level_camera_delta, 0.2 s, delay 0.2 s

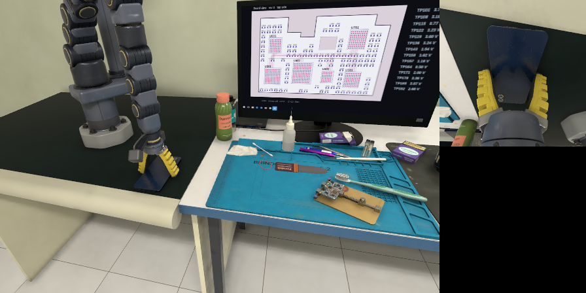R -178 381 553, 0 100 0, -97 0 24, 62. Camera 395, -2 50 87, 100 5 0

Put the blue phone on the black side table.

R500502500500500500515
